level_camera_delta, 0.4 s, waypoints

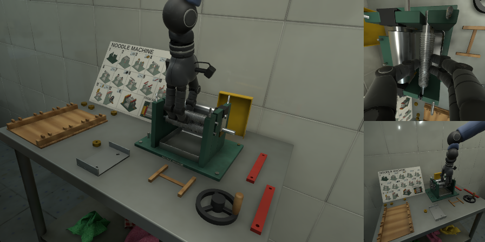R 32 248 607, 14 96 24, -50 28 -82, 20, tips 0 -21 176, 15 22 178, -15 22 178. Camera 1193, 4 42 91, 100 -8 0

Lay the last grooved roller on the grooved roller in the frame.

R499501500500500500485t500529486i500474489m500475490
